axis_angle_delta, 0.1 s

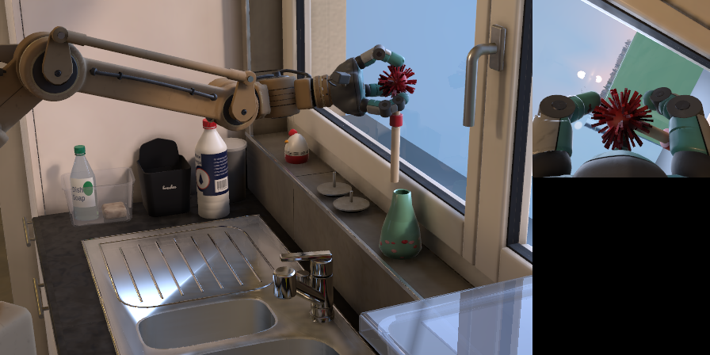R 681 -631 507, 34 -93 14, 12 -10 -99, 57, tips 0 -38 119, 35 20 119, -33 19 119. Camera -822 -1145 907, 83 44 -35, 46 -89 -3

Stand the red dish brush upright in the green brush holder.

position: 0.0 -1.3 0.0; rotation: -0.84 0.01 0.55 1.2; gripper: 4.2; thumb: 0.0 1.1 -0.4; index: -1.5 -0.8 -0.6; middle: 1.5 -0.9 -0.8
